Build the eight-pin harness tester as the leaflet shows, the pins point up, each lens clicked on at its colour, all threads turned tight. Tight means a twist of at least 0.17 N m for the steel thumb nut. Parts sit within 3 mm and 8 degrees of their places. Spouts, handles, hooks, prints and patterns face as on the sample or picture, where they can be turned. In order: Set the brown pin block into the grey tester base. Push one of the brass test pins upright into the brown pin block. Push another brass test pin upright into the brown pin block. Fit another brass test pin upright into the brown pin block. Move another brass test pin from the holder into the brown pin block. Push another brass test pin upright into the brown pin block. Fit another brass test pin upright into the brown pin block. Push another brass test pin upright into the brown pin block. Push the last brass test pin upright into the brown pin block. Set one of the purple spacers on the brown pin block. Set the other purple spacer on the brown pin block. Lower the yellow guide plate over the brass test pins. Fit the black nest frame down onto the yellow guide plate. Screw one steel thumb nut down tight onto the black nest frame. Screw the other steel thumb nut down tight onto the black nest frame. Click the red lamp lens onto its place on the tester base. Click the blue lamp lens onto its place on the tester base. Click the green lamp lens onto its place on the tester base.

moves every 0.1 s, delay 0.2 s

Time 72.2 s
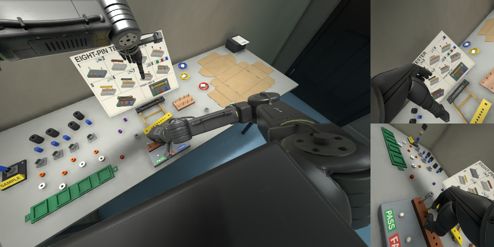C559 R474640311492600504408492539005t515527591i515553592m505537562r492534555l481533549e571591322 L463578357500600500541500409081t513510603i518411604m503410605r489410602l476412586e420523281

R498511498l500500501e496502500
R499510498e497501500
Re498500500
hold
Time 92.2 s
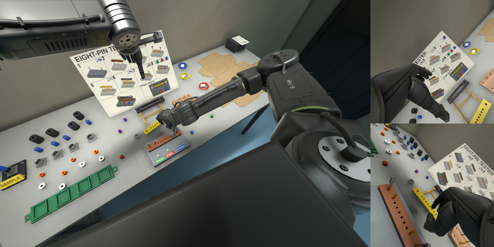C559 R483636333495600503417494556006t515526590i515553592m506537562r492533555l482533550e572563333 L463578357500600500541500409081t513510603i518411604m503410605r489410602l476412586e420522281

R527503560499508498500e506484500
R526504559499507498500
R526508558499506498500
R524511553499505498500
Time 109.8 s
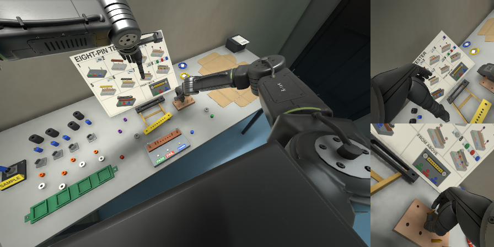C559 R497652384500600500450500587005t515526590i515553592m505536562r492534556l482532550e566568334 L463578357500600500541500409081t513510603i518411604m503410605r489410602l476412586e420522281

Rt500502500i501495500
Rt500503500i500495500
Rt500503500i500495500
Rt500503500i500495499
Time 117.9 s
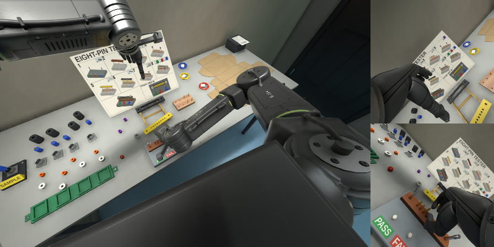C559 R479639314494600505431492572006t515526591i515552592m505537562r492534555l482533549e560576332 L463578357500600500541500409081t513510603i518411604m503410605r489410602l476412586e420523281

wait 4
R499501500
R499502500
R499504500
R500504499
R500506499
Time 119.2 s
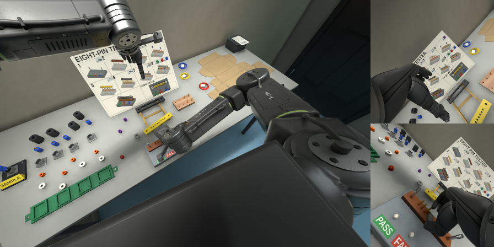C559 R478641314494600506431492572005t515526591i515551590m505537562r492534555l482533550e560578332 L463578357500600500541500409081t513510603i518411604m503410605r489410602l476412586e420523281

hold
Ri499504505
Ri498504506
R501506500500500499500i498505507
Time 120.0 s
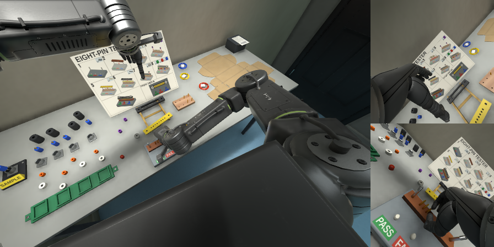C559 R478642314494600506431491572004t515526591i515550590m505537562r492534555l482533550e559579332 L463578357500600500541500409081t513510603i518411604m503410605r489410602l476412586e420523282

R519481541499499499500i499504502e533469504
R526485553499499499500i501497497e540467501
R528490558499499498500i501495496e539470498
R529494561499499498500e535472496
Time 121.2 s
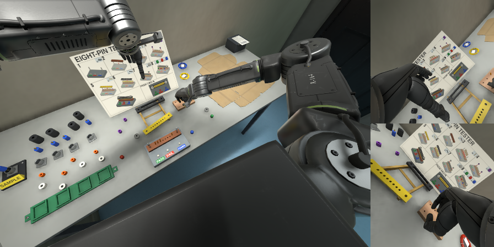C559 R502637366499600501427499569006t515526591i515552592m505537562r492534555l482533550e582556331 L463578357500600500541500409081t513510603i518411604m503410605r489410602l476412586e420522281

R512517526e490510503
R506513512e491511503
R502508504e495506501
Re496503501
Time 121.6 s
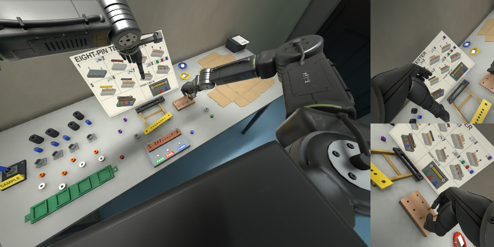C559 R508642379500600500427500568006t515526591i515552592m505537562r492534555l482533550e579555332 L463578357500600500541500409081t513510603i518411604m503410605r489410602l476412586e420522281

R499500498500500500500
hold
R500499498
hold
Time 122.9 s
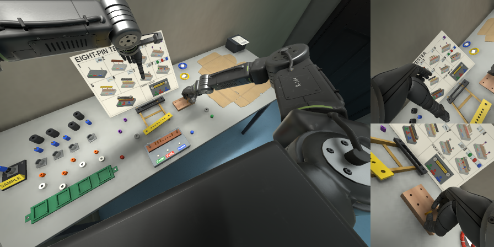C559 R508651380500600500427500568006t515526591i515552592m505537562r492534555l482533550e576560333 L463579357500600500541500409081t513510603i518411604m503410605r489410602l476412586e420523281

hold
hold
hold
hold
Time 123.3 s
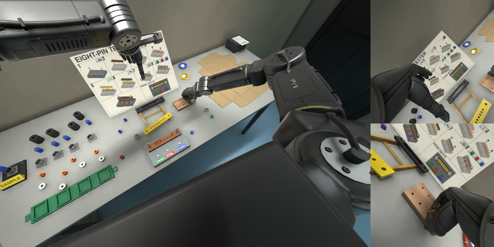C559 R508653380500600500427500568006t515526591i515552592m505537562r492534555l482533550e575562333 L463579357500600500541500409081t513510603i518411604m503410605r489410602l476412586e420523281

hold
hold
R500498498
hold
hold
R499499498
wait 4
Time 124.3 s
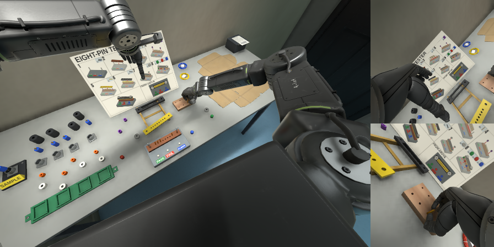C559 R508652380500600500427500568006t515526591i515552592m505537562r492534555l482533550e575562333 L463579357500600500541500409081t513510603i518411604m503410605r489410602l476412586e420523281

R499499498
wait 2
Rt500504500i501495500
hold
Ri501495500
Rt499503500i500495500
Rt499503500i500495500
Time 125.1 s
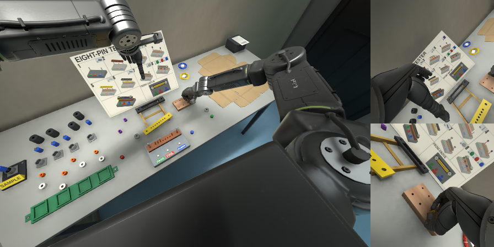C559 R508652380500600500427500568001t515529591i516548592m505537562r492534555l482533550e575562333 L463579357500600500541500409081t513510603i518411604m503410605r489410602l476412586e420523281

Rt500503500i501495500
Rt500500499i500499499
Rt501503497i501497497m500500499r500500499l500500499
Rt501505496i501496496m500500497r500500497l500500498
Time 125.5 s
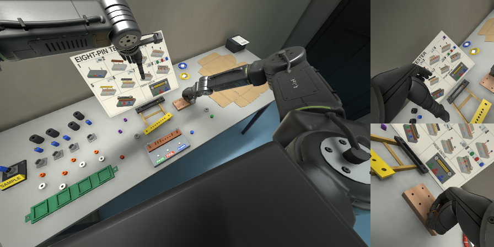C559 R508652380500600500427500568000t514531592i516545593m505537562r492534555l482533550e575562333 L463579357500600500541500409081t513510603i518411604m503410605r489410602l476412586e420523281

Rt501505497l501500498
R499494497i501495498m500500497l501500498
R499483496i500495498m500500497r500500498l501500498
R495475487r500500498l500500498
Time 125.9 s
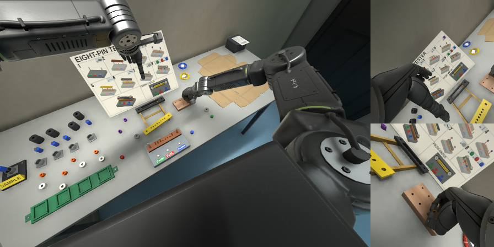C559 R508652380500600500427500568000t515531590i517545591m505537560r492534553l482533548e575562333 L463579357500600500541500409081t513510603i518411604m503410605r489410602l476412586e420523281

R487472472m500500497r500500498l500500498
R480474457501500501500
R475478448502501502500m500500498r500500498l500500498
R473483443m500500498r500500498
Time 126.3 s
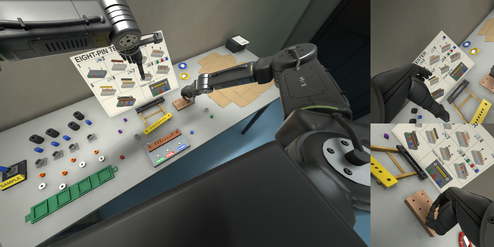C559 R506645375500600500427500568000t515531590i516544592m505537556r492534551l482533546e578559332 L463579357500600500541500409081t513510603i518411604m503410605r489410602l476412586e420523281

R472488442501502502500e498511499
R471490441501501502500e492513501
R471492441502501502500m500501498r499501499l500501499e486514503
R472493441502501502500e481516504
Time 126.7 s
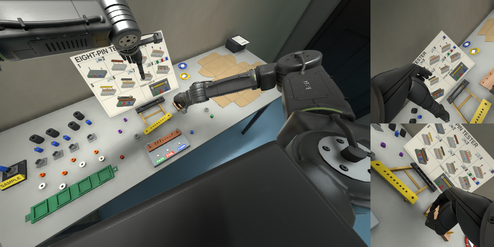C559 R497639356498600502428497570000t515531590i516544592m505537554r492534549l482533544e582562330 L463579357500600500541500409081t513510603i518411604m503410605r489410602l476412586e420523281

R472493441e476517505
R472494442501501502500e471518505
R473495443501501501500
R476496449501501501500i501495497r500501499l500501499
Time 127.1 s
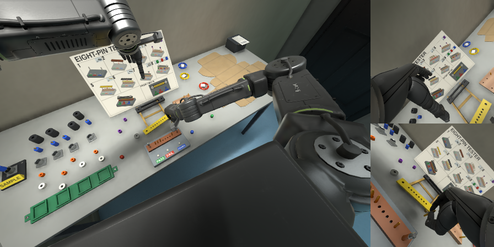C559 R487636336496600505429494570000t515531590i516544592m505538553r491534548l482534544e577567331 L463578357500600500541500409081t513510603i518411604m503410605r489410602l476412586e420522281

R481497459
R487498472
R493498485
hold
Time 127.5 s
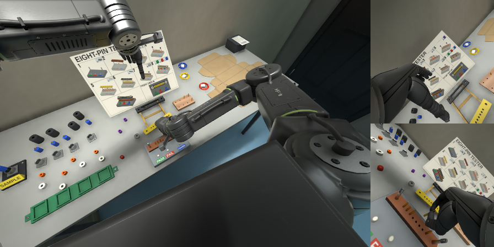C559 R480635320495600506430492571000t515531590i516544592m505538552r491535547l482535543e566574332 L463578357500600500541500409081t513510603i518411604m503410605r489410602l476412586e421523281

hold
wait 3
R500500499
hold
hold
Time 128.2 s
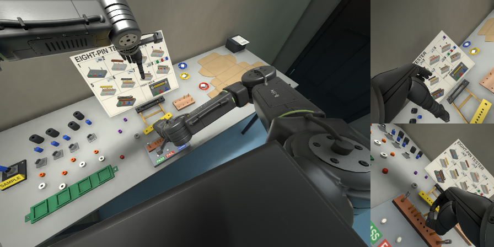C559 R478635318495600506430492571000t515531590i516544592m505538552r491535547l482535543e563575332 L463578357500600500541500409081t513510603i518411604m503410605r489410602l476412586e420523281

R500500499
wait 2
R500507496503501498500
R500513494505501496500
R500517493
R500515496e492507498
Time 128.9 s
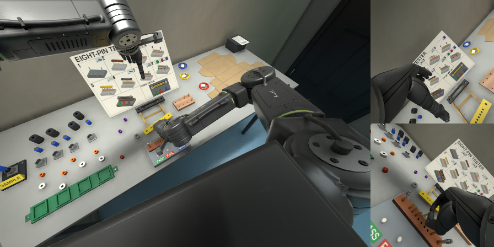C559 R478636317496600507430492571000t515531590i516544592m505538552r491535547l482535543e563576332 L463578357500600500541500409081t513510603i518411604m503410605r489410602l476412586e420523281

R500511500
R500507502
R500504503
R500503502
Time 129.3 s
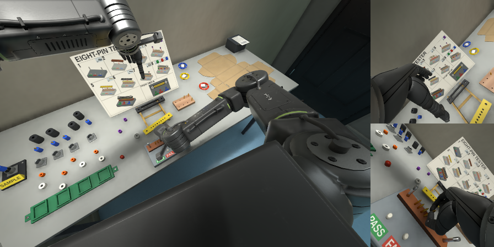C559 R479641317499599510430492571000t515531590i516544592m505538552r491535547l482535543e560579331 L463578357500600500541500409081t513510603i518411604m503410605r489410602l476412586e420523281

R500502501
R500502500t500504499i501495496r500501500
hold
R500501499
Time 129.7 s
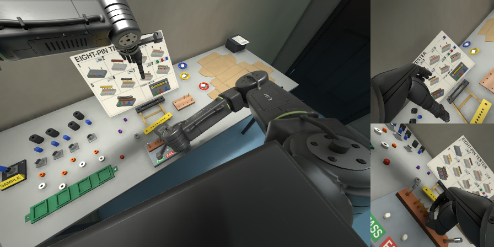C559 R479643318499599510430492571000t515531590i516544592m505538552r491535547l482535543e560579331 L463578357500600500541500409081t513510603i518411604m503410605r489410602l476412586e420523281

hold
hold
hold
R500503499
R500505499
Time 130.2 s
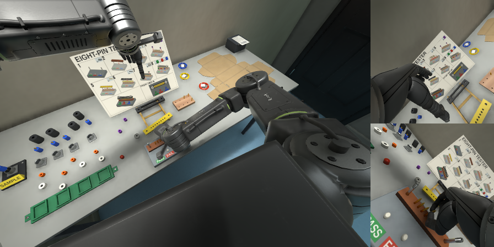C559 R478643318499599510430492571000t514531590i516544591m505538552r492536547l482535543e560579331 L463578357500600500541500409081t513510603i518411604m503410605r489410602l476412586e420523281

hold
hold
hold
hold
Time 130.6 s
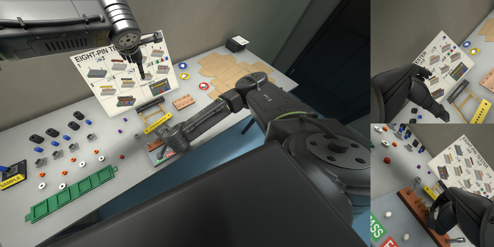C559 R478644318498599510430492571000t514531590i516544591m505538552r492536547l482535543e560580331 L463578357500600500541500409081t513510603i518411604m503410605r489410602l476412586e420523281

Rt501502499i501498499
Rt500501500i500499500
Rt500499500i500501500
Rt500498500i500502500
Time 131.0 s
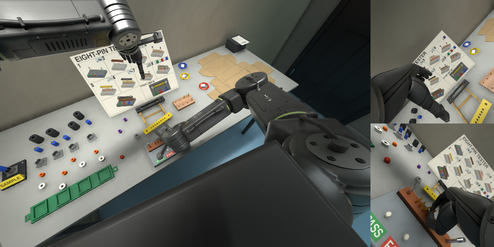C559 R478644318498599510430492571000t515531590i516544591m505538552r492536547l482535543e560580331 L463578357500600500541500409081t513510603i518411604m503410605r489410602l476412586e420523281

Rt500497500i500503500
Rt500496500i500503500
Rt500496500i499505500m500500501r500500501l500500501
Rt500498500i499505500m500499504r500499504l500499503
Rm500498506r500499503
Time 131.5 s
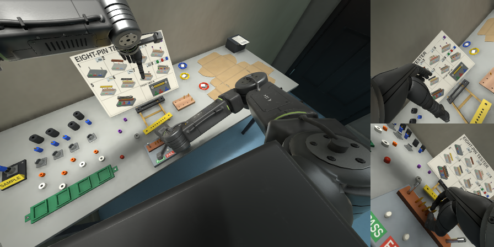C559 R479644318499599510430492571002t514528590i516547591m505538552r492536547l482535543e560580331 L463578357500600500541500409081t513510603i518411604m503410605r489410602l476412586e420523281

Rm500498506r500498505l501498504
R500495499m500500505r500500503l500499502
R500486499m500501504r500500503
R502481497m500501503r500500502l500500501
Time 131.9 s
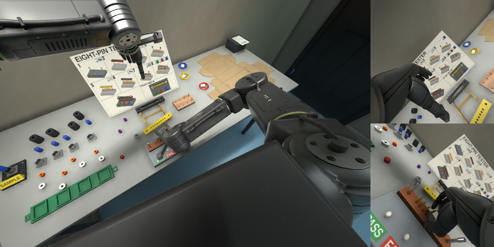C559 R479644318499599510430492571005t514526590i515552591m505536558r492535551l482534546e560580331 L463578357500600500541500409081t513510603i518411604m503410605r489410602l476412586e420523281

R506482494499500502500
R508489492497500503500r500500502l501500501
R509496493496500504500l500500501
R506500495r500500501l500500501
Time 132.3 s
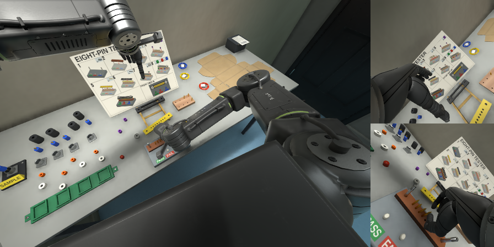C559 R479640317498600510430492571006t514526590i515552591m505537562r492534554l482533548e561578331 L463578357500600500541500409081t513510603i518411604m503410605r489410602l476412586e420523281

R503501496l500500501
Rl500500501
hold
R500500499
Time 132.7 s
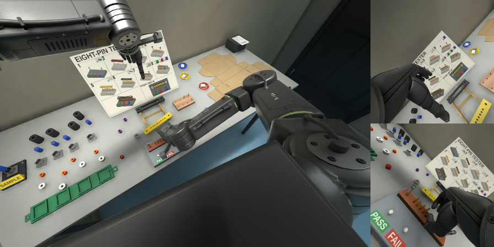C559 R481639315495600506431492572006t514526590i515552591m505537562r492534555l482533549e565578331 L463578357500600500541500409081t513510603i518411604m503410605r489410602l476412586e420523281

Rl501500501
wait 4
R500502499e499498501
R499505499e498499501
R499508499
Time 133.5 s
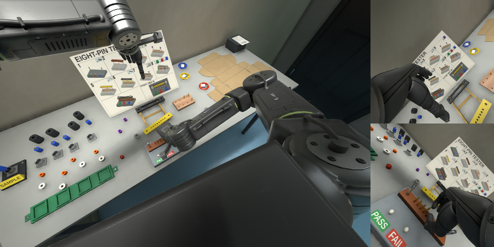C559 R482639315495600506431492572006t514526590i515552591m505537562r492534555l482533550e565578331 L463578357500600500541500409081t513510603i518411604m503410605r489410602l476412586e420523281

R498509499
R499511499
R499512500i499501502
R500510500i499502503
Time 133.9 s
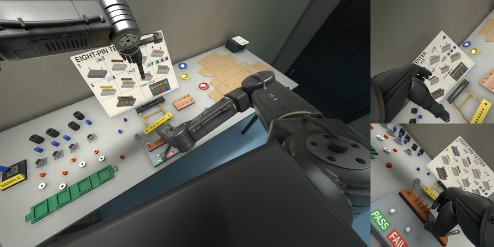C559 R481641315494600506431492572005t514526590i515551590m505537562r492534555l482533550e564579331 L463578357500600500541500409081t513510603i518411604m503410605r489410602l476412586e420523281

R500507500i499503504
Ri499504505
Ri498505506
hold
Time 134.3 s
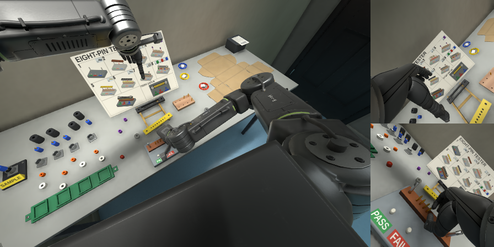C559 R481643316494600507431491572004t514526590i516550588m505537562r492534555l482533550e564580330 L463578357500600500541500409081t513510603i518411604m503410605r489410602l476412586e420523281

R501504499i498506507
R502496502499499499500i498507507
R504486509i498508508
R509482528499498499500e518475506
R514481546499497499500e527467505
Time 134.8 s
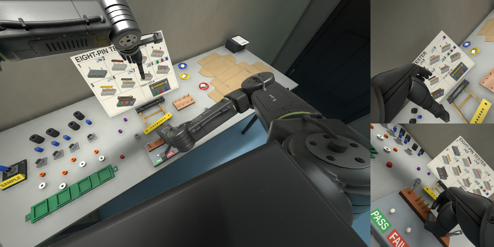C559 R481642316494600506430491571005t514526590i515552592m505537562r492534555l482533550e565580331 L463579357500600500541500409081t513510603i518411604m503410605r489410602l476412586e420523281

R519485559499496499500i501497497e532463503
R521489564499495499500i501495495
R521493566499495498500
R521496567499494498500
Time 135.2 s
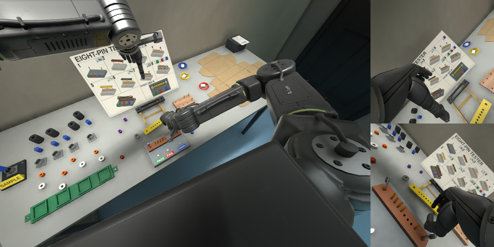C559 R486636331495600505428493569008t514526590i514556595m505537562r492534555l482533550e573570332 L463578357500600500541500409081t513510603i518411604m503410605r489410602l476412586e420523281

R520499567499494498500
R520501566498494498500e499476504
R520502566498494498500e490474507
R520504566499495498500
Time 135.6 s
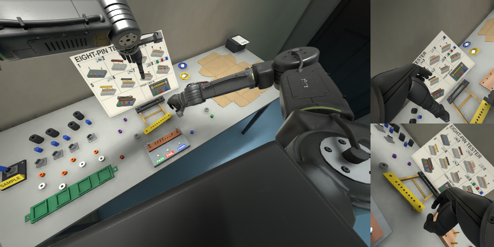C559 R493636355498600502423497563006t515526590i515553592m505537562r492534555l482533550e580561331 L463578357500600500541500409081t513510603i518411604m503410605r489410602l476412586e420523281

R520507565500496499500e479489508
R518510561501496499500e481508505
R514514546
R509518529500498500500
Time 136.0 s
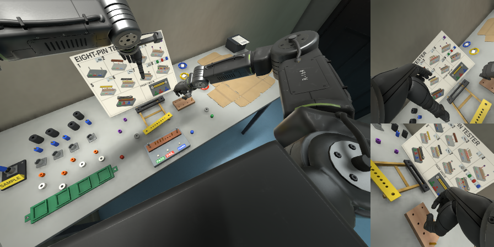C559 R500638377499600500419500558006t515526590i515553592m505537562r492534555l482533550e575553334 L463578357500600500541500409081t513510603i518411604m503410605r489410602l476412586e420522281

R504515512
R502509504
R500503499
hold
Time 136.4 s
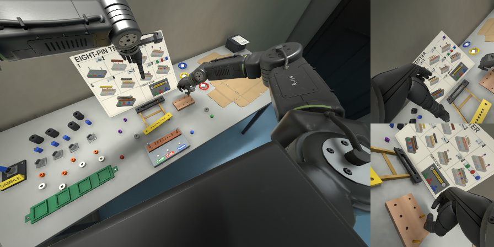C559 R503643388499600500418500557006t515526590i515553592m505537562r492534555l482533550e571560334 L463578357500600500541500409081t513510603i518411604m503410605r489410602l476412586e420522280

hold
hold
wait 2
R499498497
hold
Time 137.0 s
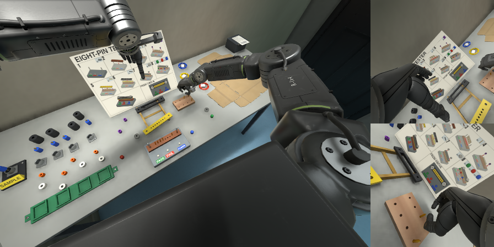C559 R503644388500600500417500556006t515526590i515553592m505537562r492534555l482533550e571561334 L463578357500600500541500409081t513510603i518411604m503410605r489410602l476412586e420522281

R499498497
hold
hold
hold
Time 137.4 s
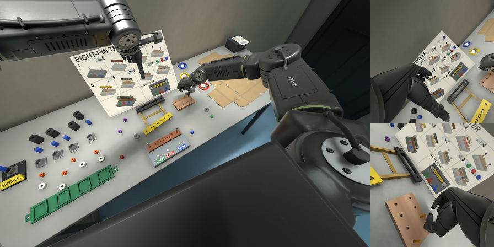C559 R503644388500600500418500557006t515526590i515553592m505537562r492534555l482533550e571561334 L463578357500600500541500409081t513510603i518411604m503410605r489410602l476412586e420522281

R500505498
R500511498
R499517498500500499500
R499517498
R500515498
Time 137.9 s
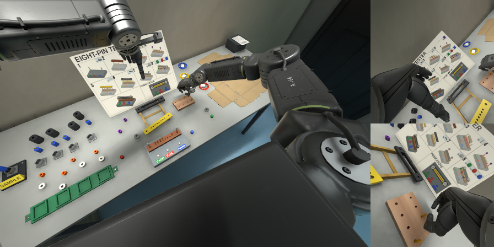C559 R503646388500600500417500556006t515526590i515553592m505537562r492534555l482533550e570562334 L463578357500600500541500409081t513510603i518411604m503410605r489410602l476412586e420522281

R500511498501500500500
R500507498
hold
hold
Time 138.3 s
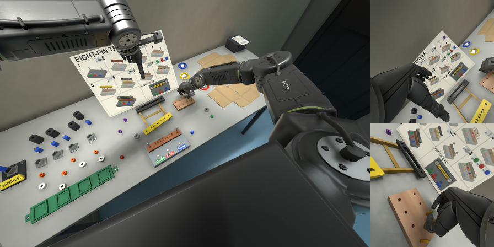C559 R503651388500600500417500556006t515526590i515553592m505537562r492534555l482533550e568566334 L463578357500600500541500409081t513510603i518411604m503410605r489410602l476412586e420522281

R499500498
hold
hold
hold
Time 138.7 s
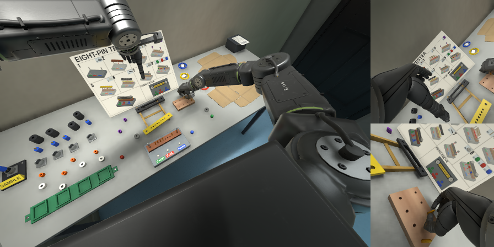C559 R503652388500600500417500556006t515526590i515553592m505537562r492534555l482533550e568567334 L463578357500600500541500409081t513510603i518411604m503410605r489410602l476412586e420522281

Ri500497500
Rt500503500i501495500
hold
Rt500503500i501495500
Rt500503500i500495500
Rt500503500i500495500
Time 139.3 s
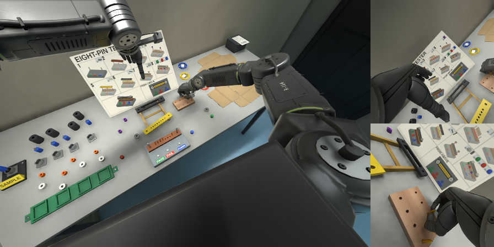C559 R503652388500600500417500556002t515528590i515549592m505537562r492534555l482533550e568567334 L463578357500600500541500409081t513510603i518411604m503410605r489410602l476412586e420522281

Rt500503500
Rt500500499i500499499
Rt501502498i501497497m500500499r500500499l500500499
Rm500500497r500500497l500500498
